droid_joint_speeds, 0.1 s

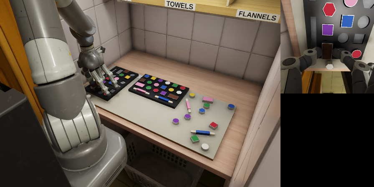R joints -63 24 -25 118 2 48 107, 412 301 55, 0 -1 -100, -3 -100 1, 22, tips 0 -24 176, 30 113 166, 0 21 178, -30 113 167. Torso joints 728. Camera -145 -361 647, 64 45 -63, 55 -83 -4

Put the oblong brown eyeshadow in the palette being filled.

[0.01, 0.03, 0.01, 0.01, 0.03, -0.04, 0.00, 0.95, 0.000, 0.000, 0.000, 0.000, 0.000, 0.000, 0.000, 0.000, 0.000, 0.000, 0.000, 0.000, 0.000]
